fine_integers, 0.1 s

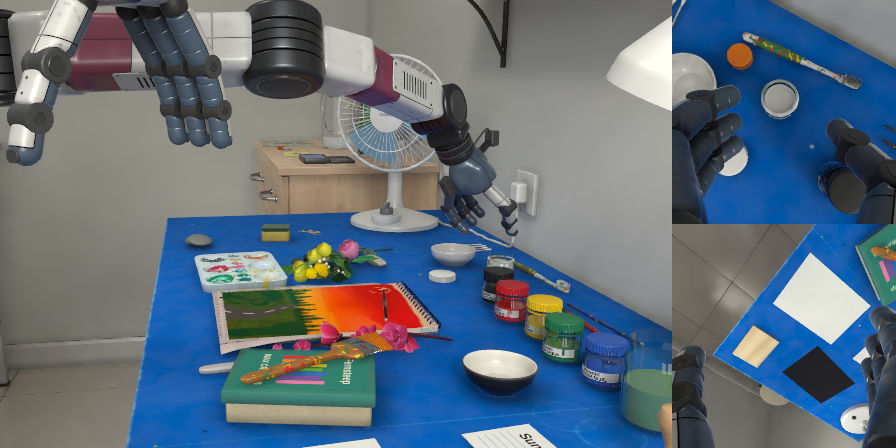R 535 82 311, 0 0 -100, 0 100 0, 126, tips 0 -75 145, 23 74 147, 0 74 147, -23 74 147. L 504 867 109, 19 54 -82, 94 -34 0, 68, tips 0 44 145, 23 -42 146, 0 -42 146, -23 -42 146. Camera 933 -246 351, -54 81 -21, 83 56 1
53515,8186,31125,5,-31415,-5,12610,0,-7529,14510,2303,7361,14675,0,7361,14675,-2303,7361,14675,50373,86719,10921,-22203,-15531,-6934,6813,0,4402,14495,2303,-4181,14645,0,-4180,14645,-2303,-4181,14645

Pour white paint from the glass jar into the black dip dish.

53499,8160,31128,5,-31411,-2,12610,0,-7528,14510,2303,7360,14675,0,7360,14675,-2303,7360,14675,50398,86645,10992,-22174,-15504,-7009,6869,0,4470,14513,2303,-4202,14641,0,-4202,14641,-2303,-4202,14641
